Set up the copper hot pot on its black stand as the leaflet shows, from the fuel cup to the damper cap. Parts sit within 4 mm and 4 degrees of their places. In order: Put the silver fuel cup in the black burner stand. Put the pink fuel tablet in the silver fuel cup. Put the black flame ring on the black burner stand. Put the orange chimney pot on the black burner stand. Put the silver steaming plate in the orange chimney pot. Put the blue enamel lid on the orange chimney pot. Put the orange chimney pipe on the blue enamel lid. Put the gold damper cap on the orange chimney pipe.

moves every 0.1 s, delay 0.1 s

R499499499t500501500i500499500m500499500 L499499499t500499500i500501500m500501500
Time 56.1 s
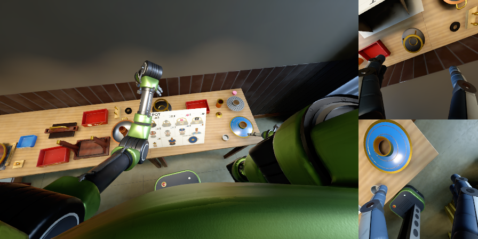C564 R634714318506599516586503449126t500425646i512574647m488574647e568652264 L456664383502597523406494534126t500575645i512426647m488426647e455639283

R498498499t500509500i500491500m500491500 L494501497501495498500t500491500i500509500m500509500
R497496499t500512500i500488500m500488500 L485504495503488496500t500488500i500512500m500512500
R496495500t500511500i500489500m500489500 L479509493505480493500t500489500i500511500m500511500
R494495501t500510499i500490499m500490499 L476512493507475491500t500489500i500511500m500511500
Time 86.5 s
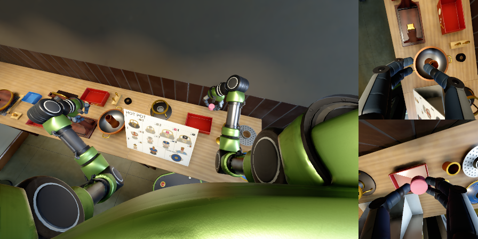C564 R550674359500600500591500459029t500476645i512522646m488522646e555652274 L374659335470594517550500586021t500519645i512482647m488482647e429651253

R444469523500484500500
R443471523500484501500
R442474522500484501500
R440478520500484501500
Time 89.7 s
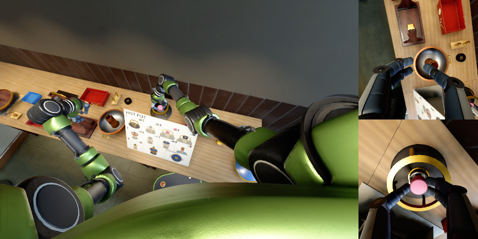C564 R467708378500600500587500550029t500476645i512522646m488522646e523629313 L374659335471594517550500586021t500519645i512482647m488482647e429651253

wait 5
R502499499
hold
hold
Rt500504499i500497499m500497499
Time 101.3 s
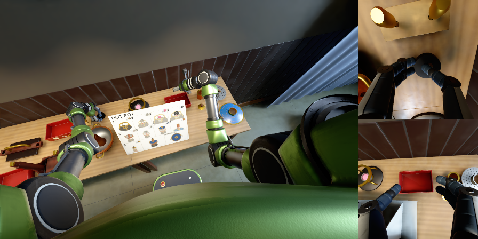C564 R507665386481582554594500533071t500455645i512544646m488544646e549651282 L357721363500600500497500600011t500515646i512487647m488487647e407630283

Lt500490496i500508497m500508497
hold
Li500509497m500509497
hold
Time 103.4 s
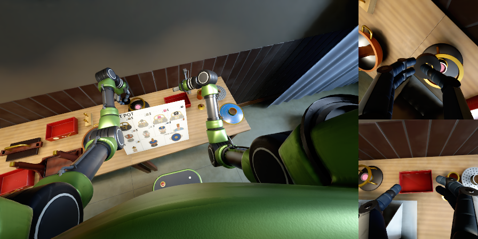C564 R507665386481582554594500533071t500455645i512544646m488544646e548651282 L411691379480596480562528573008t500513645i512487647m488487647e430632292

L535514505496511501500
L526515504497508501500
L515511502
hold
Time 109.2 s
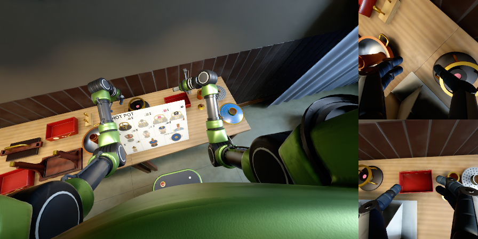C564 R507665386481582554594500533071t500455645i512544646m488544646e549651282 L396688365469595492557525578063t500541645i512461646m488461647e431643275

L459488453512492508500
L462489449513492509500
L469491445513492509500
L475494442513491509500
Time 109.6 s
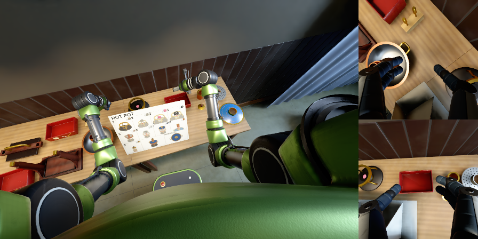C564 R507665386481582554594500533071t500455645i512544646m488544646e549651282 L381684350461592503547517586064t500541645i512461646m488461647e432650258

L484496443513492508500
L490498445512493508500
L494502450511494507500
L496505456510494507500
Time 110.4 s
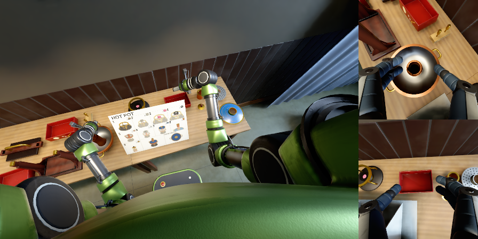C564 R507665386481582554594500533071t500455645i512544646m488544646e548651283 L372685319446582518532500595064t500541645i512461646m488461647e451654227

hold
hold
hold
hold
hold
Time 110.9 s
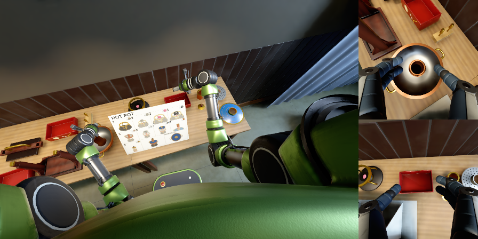C564 R507665386481582554594500533071t500455645i512544646m488544646e548651282 L372687318446582518532500595064t500541645i512461646m488461647e452653225

L500510499
L500520500
L500530500
L500531500
L500528499
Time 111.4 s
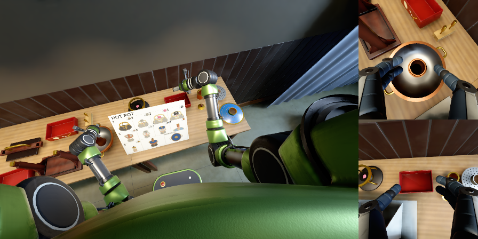C564 R507665386481582554594500533071t500455645i512544646m488544646e548651282 L372692318446582518532500595064t500541645i512461646m488461647e452653225

L500522499
L500513499
L501506499
hold
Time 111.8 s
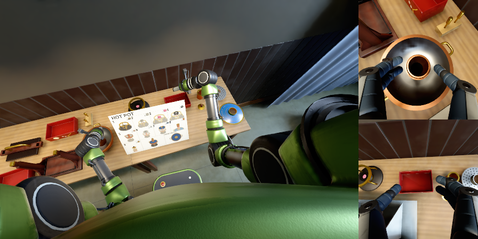C564 R507665386481582554594500533071t500455645i512544646m488544646e548651282 L372701318446582518532500595064t500541645i512461646m488461647e452653225

L501500499t500496500i500504500m500504500
Lt500488500i500512500m500512500
Lt500488500
Lt500488500i500512500m500512500
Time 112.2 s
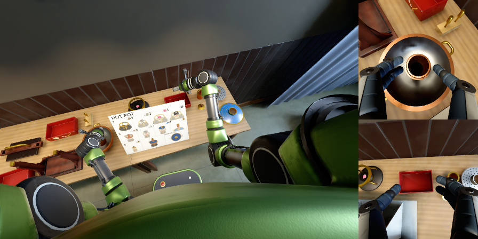C564 R507665386481582554594500533071t500455645i512544646m488544646e548651282 L372701318446582518532500595061t500540645i512462646m488462647e452653225

Lt500497500i500502500m500503500
Lt500490497i500507498m500508498
Lt500479493i500515496m500516495
Lt500473489i500520493m500521493
Lt500475490i500520494
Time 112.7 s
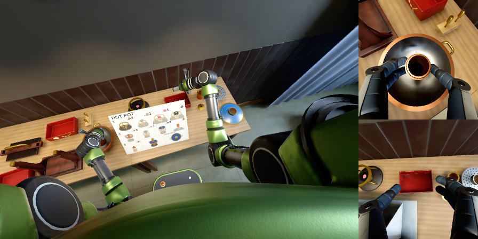C564 R507665386481582554594500533071t500455645i512544646m488544646e548651283 L372701318446582518532500595042t500530645i512471646m488471647e452653225

Lt500473490i500522493m500523493
hold
hold
L501489501500502500500
L501479504500504500500
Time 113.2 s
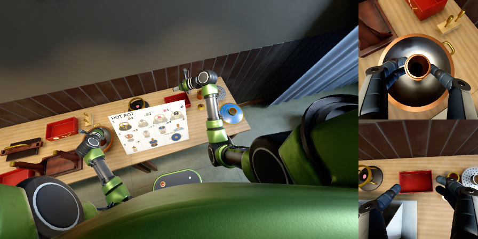C564 R507665386481582554594500533071t500455645i512544646m488544646e548651282 L372701318446582518532500595039t500528644i512472646m488471646e452653225

L501468513501510501500
L502463521501515501500
L504461529500520500500
L504463534500522500500
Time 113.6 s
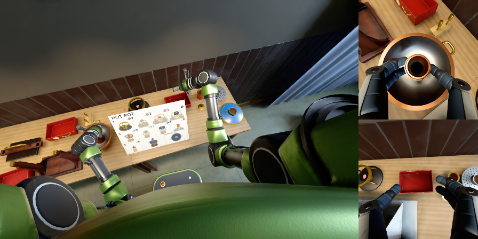C564 R507665386481582554594500533071t500455645i512544646m488544646e549651282 L372695320447582521538500592039t500528644i512472646m488471646e451654227

L505467538500522500500
L505471540500522500500
L507473541500522500500
L510474541501522500500
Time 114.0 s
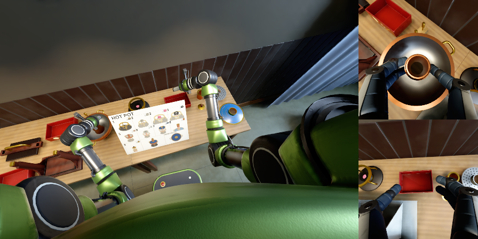C564 R507665386481582554594500533071t500455645i512544646m488544646e549651282 L374684333454582534560501580039t500528644i512472646m488471646e443654236

L515476541501522500500
L520478540501522500500
L526481537500523500500
L532485534500523500500
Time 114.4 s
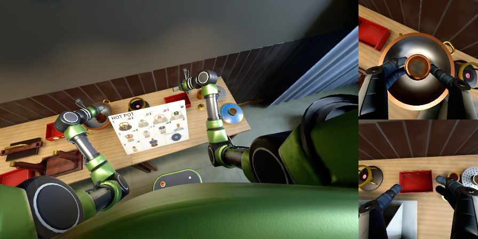C564 R507665386481582554594500533071t500455645i512544646m488544646e549651282 L378676349466582546581500559039t500528644i512472646m488471646e435652247

L537489530500522500500
L541493527500522500500
L543496525500522499500
L543497525500522499500
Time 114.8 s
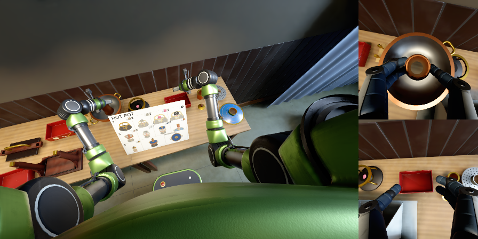C564 R507665386481582554594500533071t500455645i512544646m488544646e549651282 L390672361479582553594501535039t500528644i512472646m488471646e431650255

L544498525500522500500
L543500525501522500500
L544501524501522500500
L543502524500522500500
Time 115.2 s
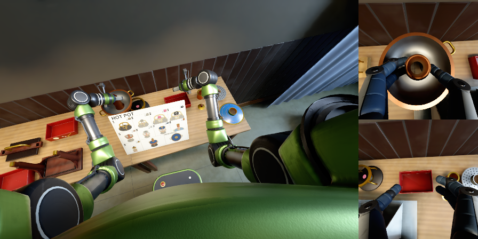C564 R507665386481582554594500533071t500455645i512544646m488544646e549651282 L405673370494582557600501510039t500528644i512472646m488471646e430648263

L540503522500520500500
L536505520500518500500
L529508515500514499500
L522509511500510500500
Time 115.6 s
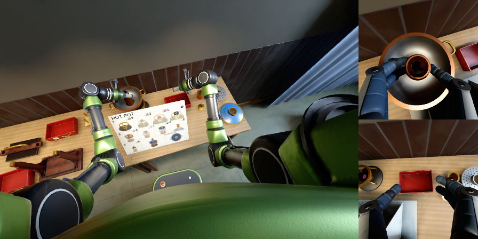C564 R507665385481582554594500533071t500455645i512544646m488544646e549651282 L419675379508582556599500485039t500528644i512472646m488471646e430645271

L514506505
L506502502501502500500
L502498499
hold
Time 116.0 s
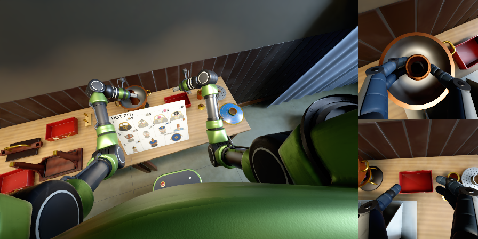C564 R507665385481582554594500533071t500455645i512544646m488544646e549651281 L425678382513582555597500477039t500528644i512472646m488471646e430643274

hold
hold
L501502498498500501500
L501507498497500502500
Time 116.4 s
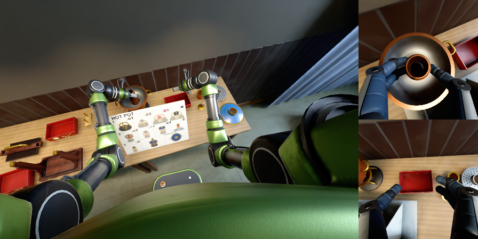C564 R507665385481582554594500533071t500455645i512544646m488544646e549651282 L425678382513582556597500476039t500528644i512472646m488471646e430643274

L501511498497500502500
L501512499498500502500
L501510499t500475491
L501508498
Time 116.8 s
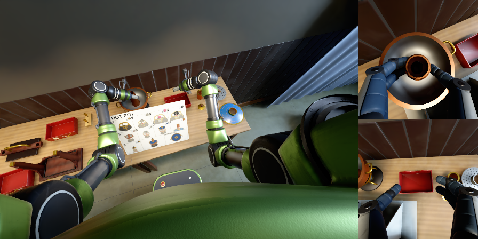C564 R507665385481582554594500533071t500455645i512544646m488544646e549651282 L426683382512584553597501476039t500528644i512472646m488471646e430643275

L500504498500500500500
hold
hold
hold
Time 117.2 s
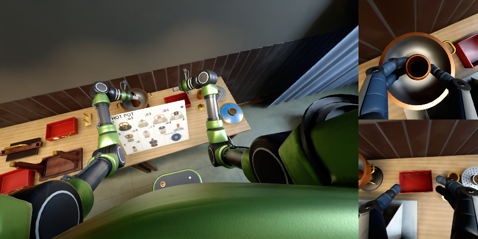C564 R507665385481582554594500533071t500455645i512544646m488544646e548651282 L425684382512584552597501476039t500528644i512472646m488471646e430643275

hold
L500498499
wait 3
L501499499t500484496i500514497m500514497
Lt500497500i500502500m500503500
Lt500501500i500499500m500499500
Lt500502500i500498500m500498500
Lt500503500i500497500m500497500
Lt500506500i500494500m500494500
Lt500507500i500494500m500494500
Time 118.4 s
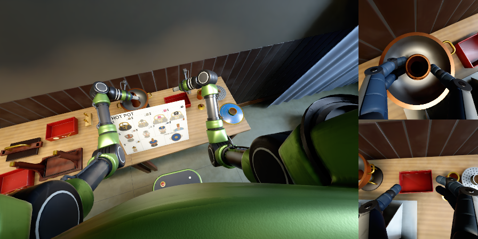C564 R507665386481582554594500533071t500455645i512544646m488544646e548651282 L426684382512584552597501476045t500531645i512469647m488468647e430643275

hold
Lm500498500
hold
L500497499t500501501
L500490499
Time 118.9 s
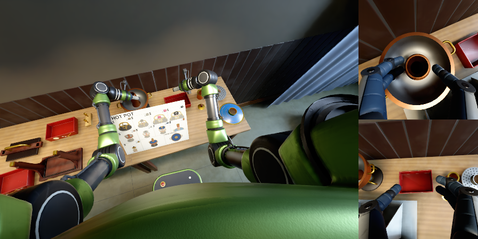C564 R507665386481582554594500533071t500455645i512544646m488544646e548651282 L426684382512584552597501476057t500537645i512463647m488463647e430643275

L500482499
L500473499
L500469499
L500468499
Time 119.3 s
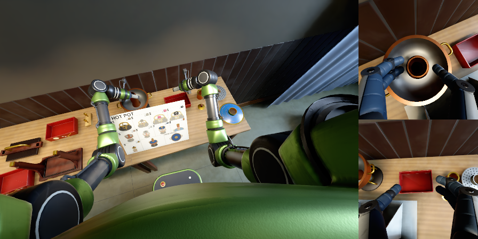C564 R507665386481582554594500533071t500455645i512544646m488544646e548651282 L425680382512584552597501476058t500538646i512463647m488463647e430643276

L500473499
L501483499
hold
hold
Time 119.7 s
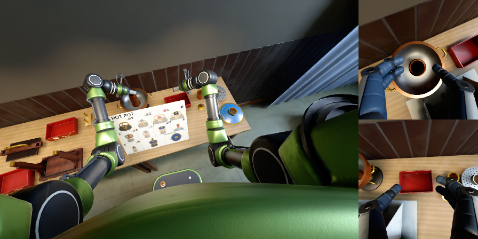C564 R507665386481582554594500533071t500455645i512544646m488544646e548651282 L425670382511584552597502476058t500538646i512463647m488463647e430642277

hold
R511500504499502500500 L494491492500497500500
R523502510499505500500 L487483484500493500500
R537510517497509500500 L477477472501487499500
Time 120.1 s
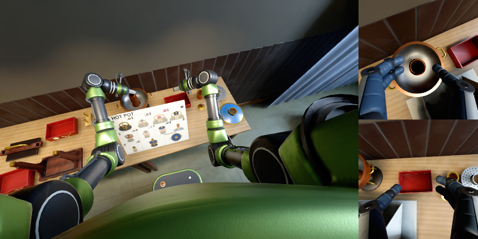C564 R508665386482582554595500532071t500455645i512544646m488544646e549651282 L424669381511584552598501478058t500538646i512463647m488463647e430642277

R545519520496512500500 L470476464501483499500
R551526523495514500500 L464477457501479499500
R554530524495515500500 L461477454501478500500
R556531526495515500500 L461476452501477500500
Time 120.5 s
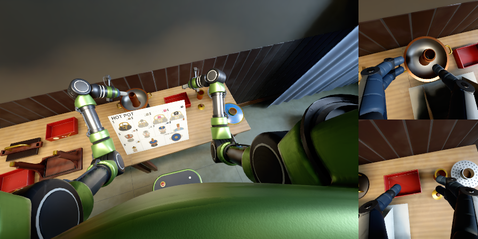C564 R524672394489585551598501519071t500455645i512544646m488544646e551650285 L414661369501584555600500498058t500538646i512463647m488463647e429646268

R556531526495516500500 L462475452501477500500
R556530526495516499500 L464476454501478500500
R555530526496516499500 L466478457501479500500
R556530525496516499500 L469480461501481500500
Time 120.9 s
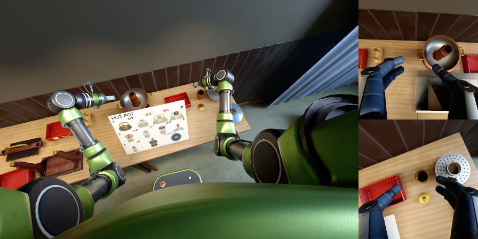C564 R541682402497588548600502503071t500455645i512544646m488544646e555648291 L402654355488583554598500522058t500538646i512463647m488463647e431650257

R555530525496516500500 L473482465501483500500
R553528524496516500500 L478485471501486500500
R550528522496515499500 L482488476501489501500
R544527519496513499500 L489492485
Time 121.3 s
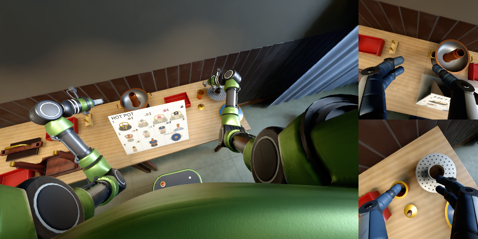C564 R560693411505590543599502484071t500455645i512544646m488544646e560644299 L391647343477582552591499542058t500538646i512463647m488463647e431651251

R537526516497511499500 L494496492500497501500
R527525511498508500500 L499499497500499500500
R518523507499505500500
R509516503 L500500499
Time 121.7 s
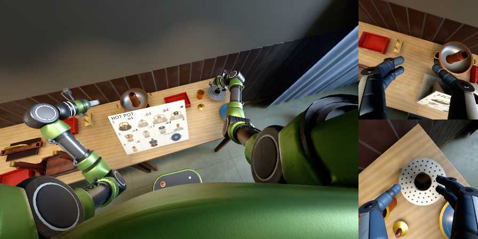C564 R574703417512592537595501469071t500455645i512544646m488544646e565639307 L388645339473582551588500547058t500538646i512463647m488463647e432652249

R504507501500501499500
hold
hold
hold
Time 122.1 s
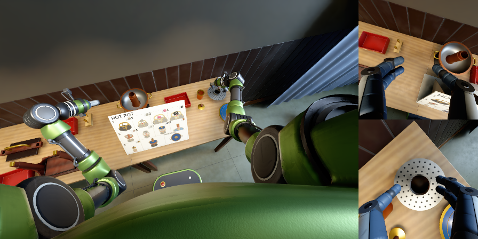C564 R576707418513592537595500468071t500455645i512544646m488544646e566637310 L388646339473582551588500547058t500538646i512463647m488463647e432652249

hold
hold
R498499499
hold
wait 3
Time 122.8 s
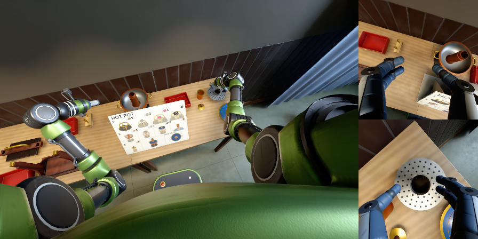C564 R576706418513592537595500468071t500455645i512544646m488544646e566637309 L388646339473582551588500547058t500538646i512463647m488463647e432652249

R501509498
R502518497
R502523497
R501520498
R501512499
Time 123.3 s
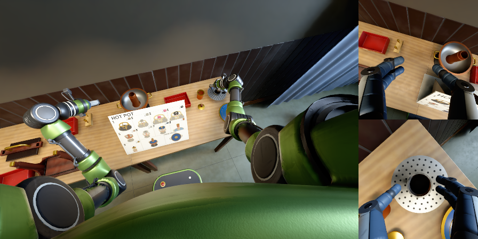C564 R576711418513592537595500468071t500455645i512544646m488544646e566636311 L388646339473582551588500547058t500538646i512463647m488463647e432652249

hold
R500501498
Rt500505500i500496500m500496500
Rt500513500i500488500m500488500
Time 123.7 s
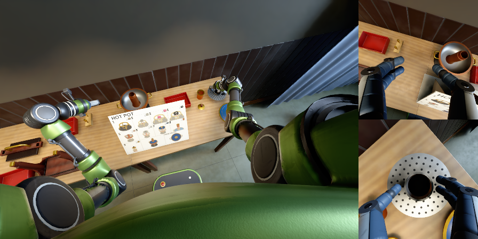C564 R576715418513592537595500468071t500455645i512544646m488544646e566635312 L388646339473582551588500547058t500538646i512463647m488463647e432652249

Ri500488500
R499500499500500501500t500510500i500489500m500488500
Rt500499500i500499500m500495500
Rt500501500m500500501
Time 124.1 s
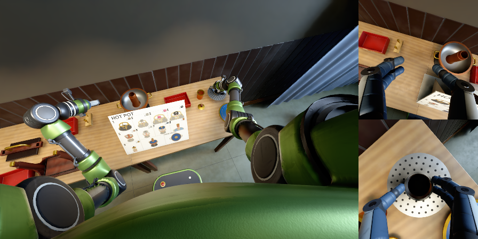C564 R576715418513592537595500468053t500465645i512535647m488535646e566635312 L388646339473582551588500547058t500538646i512463647m488463647e432652249

Rt500509498i500493499m500495499
Rt500519496i500487498m500489498
Rt500524494i500482497m500484497
Ri500483496m500484497
Ri500482496m500483497
Rt500522494
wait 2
R499489498
R497478498500498500500
